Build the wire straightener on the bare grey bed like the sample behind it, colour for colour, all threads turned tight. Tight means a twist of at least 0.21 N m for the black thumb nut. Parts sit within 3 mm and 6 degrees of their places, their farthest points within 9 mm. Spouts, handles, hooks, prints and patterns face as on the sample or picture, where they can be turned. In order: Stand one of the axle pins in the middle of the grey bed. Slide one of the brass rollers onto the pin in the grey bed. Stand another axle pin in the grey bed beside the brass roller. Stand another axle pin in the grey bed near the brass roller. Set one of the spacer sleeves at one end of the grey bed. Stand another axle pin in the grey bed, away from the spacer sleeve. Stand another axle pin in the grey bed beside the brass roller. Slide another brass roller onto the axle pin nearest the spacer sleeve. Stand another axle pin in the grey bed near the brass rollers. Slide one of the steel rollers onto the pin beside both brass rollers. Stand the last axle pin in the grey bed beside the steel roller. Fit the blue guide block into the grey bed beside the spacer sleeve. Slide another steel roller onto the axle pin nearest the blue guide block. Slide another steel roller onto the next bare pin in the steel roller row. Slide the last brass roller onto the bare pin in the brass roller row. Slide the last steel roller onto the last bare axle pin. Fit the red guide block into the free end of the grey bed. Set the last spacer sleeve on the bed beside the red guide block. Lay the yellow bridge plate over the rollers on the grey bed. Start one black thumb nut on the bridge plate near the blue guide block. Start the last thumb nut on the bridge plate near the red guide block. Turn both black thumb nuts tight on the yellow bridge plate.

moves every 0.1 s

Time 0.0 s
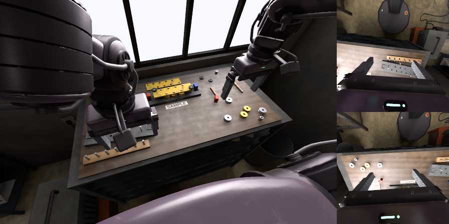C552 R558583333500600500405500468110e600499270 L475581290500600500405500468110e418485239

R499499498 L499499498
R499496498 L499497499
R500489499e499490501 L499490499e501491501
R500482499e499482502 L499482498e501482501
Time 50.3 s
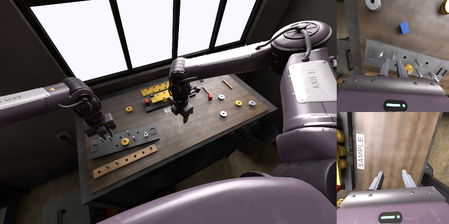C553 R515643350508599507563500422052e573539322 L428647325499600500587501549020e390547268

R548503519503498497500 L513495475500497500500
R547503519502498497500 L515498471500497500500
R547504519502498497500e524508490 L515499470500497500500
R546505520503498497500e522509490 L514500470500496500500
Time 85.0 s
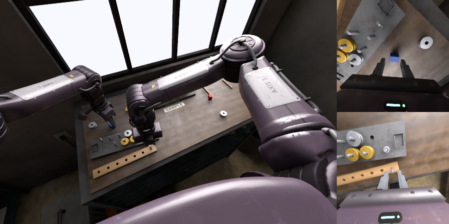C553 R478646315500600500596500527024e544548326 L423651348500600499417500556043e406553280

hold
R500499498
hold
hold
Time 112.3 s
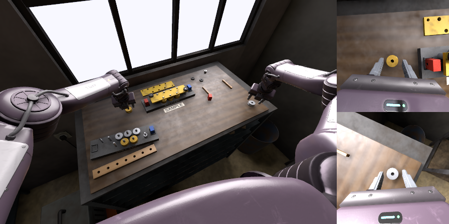C553 R629654390520594528582500443053e604555303 L439654378491594533596500527053e427556289

R498508498 L498509498
R497518497 L497518498e511524500
R498516497 L498517498e510523498
R499508498 L498510498e509516499
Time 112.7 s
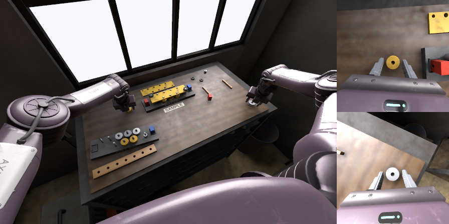C553 R629660390520594528582500443053e602558305 L438660378491594532596500527053e429562288

R499502498 L500503498
hold
R500498498
R499499498500500500460 L499499497501501500460
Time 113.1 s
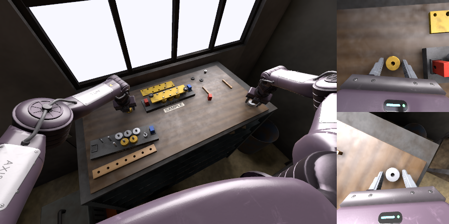C553 R629661390519594528582500443053e602558305 L438661378491594533596500527053e430563288

R499499498500500500460 L499499497501501500460
R499498498500500500460 L499499497500500500460
R500498498500500500460
R500498498500500500463
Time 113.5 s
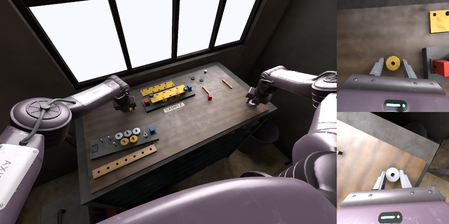C553 R629661390519594528582500443037e602558305 L438661378491594533596500526044e429563288

L499499497500500500460
L499499497500500500490
L499499497500500500490
R499497498 L499498497500500500490
R499492498 L499493497
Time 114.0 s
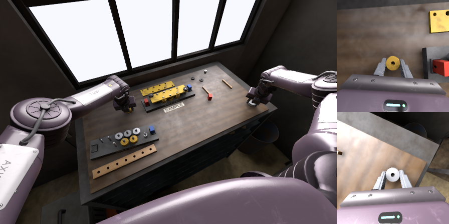C553 R629661390519594528583500444037e601558305 L438661378491594533596500526038e429563288

R497486497 L499486496
R485483493501497500500 L498476491501505500500
R472482488501494500500 L498469483500511500500
R462483484500491500500 L497469471500515500500
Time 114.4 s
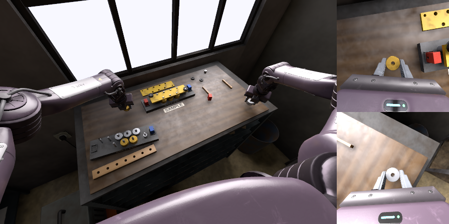C553 R621654387518594530586500449037e606554299 L438651373494594534599501515038e419554286

R456486482500490500500 L497474460500517499500
R454486482500490500500 L497481454500517499500
R454485483500489500500 L497487452500517500500
R455484484500489500500 L497493451499517500500
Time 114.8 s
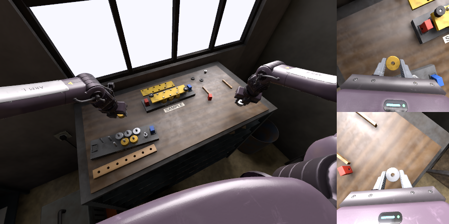C553 R603649381513594532592500462037e613552293 L437644357502594535600500493038e400542276

R456484483500490500500 L497497450499518500500
R455484483499490500500 L497499450500518500500e469500471
R455485483499490501500 L496500450500517499500e470502468
R455487483500490501500 L496500452499517499500e473507468
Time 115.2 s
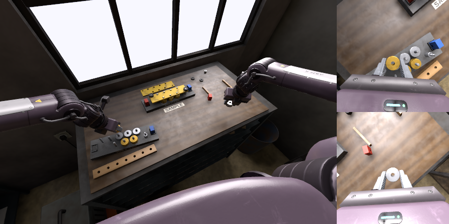C553 R581642373507594533598500479037e614551291 L435643332513594532593500463038e386540262

R458491484500491500500 L496500455500516500500e477507469
R467494488500493500500 L497502465500512500500
R478497491500495500500 L499504477500508500500
R490499495500497500500 L500502489500504500500
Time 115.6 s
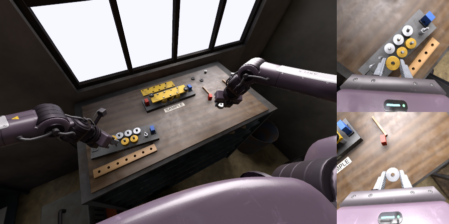C552 R569640369504594534599500488037e613551293 L435644320518594530586500448038e378542252

R497499498
R500499499
hold
L499499498
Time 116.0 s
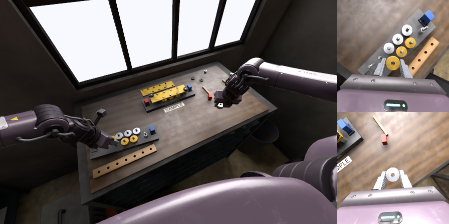C553 R568640369504594534599500489037e613551293 L435644319518594529585500448038e378542251

L499499498500500500500
hold
hold
hold
L500503499
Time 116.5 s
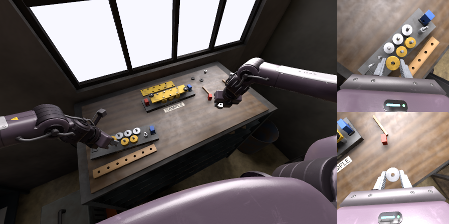C552 R568640369504594534599500489037e613551293 L435644319518594529585500448038e378542251

L500506499e501509504
L499507499e499511501
L499507499e500511502
L499510498e501510503
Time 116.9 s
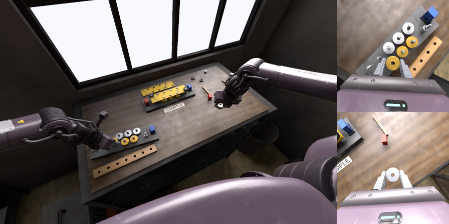C552 R568641369504594534599500489037e613551293 L435649319518594529585500448038e378546251

L499512498
L500514498
R500498499 L500513499
L499510498
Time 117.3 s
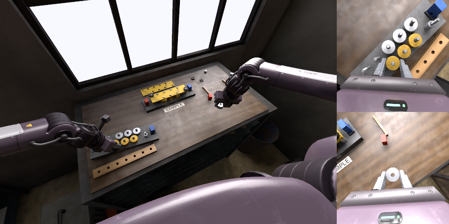C552 R569640369504594534599500489037e613551293 L435654319518594529585500448038e378549253

L499506498
hold
hold
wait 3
L500499500
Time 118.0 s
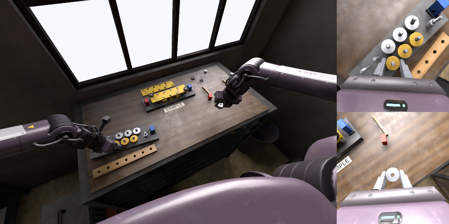C552 R569640369504594534599500489037e613551293 L435656319518594529585500448038e378550253

hold
hold
hold
L499499498500500500510
